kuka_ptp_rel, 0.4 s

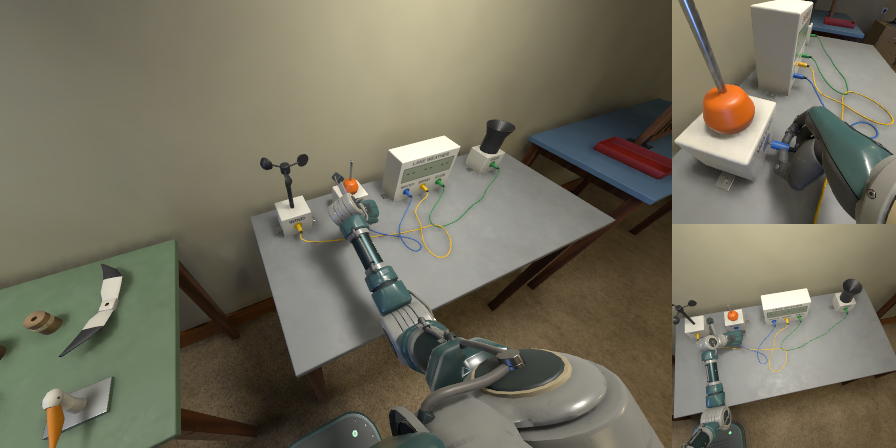R joints 25 13 -3 80 -26 -79 102, 641 -351 31, 51 -1 -86, -4 -100 -1, 1, tips 18 35 106, 19 56 108, 7 45 64, -10 43 57, -22 41 52. Torso joints 727. Base. Head -24 48. Camera 125 -36 647, 61 -27 -74, -41 -91 0

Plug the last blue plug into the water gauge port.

PTP_REL {A1 1.81, A2 -0.83, A3 -0.36, A4 -2.55, A5 -1.79, A6 -0.70, A7 1.57}
GRIP(0.0)
SET_index({index_x 1.0, index_y -0.8, index_z -0.7})
SET_middle({middle_x 0.0, middle_y -0.1, middle_z -1.7})
SET_ring({ring_x 0.0, ring_y 0.9, ring_z -1.1})
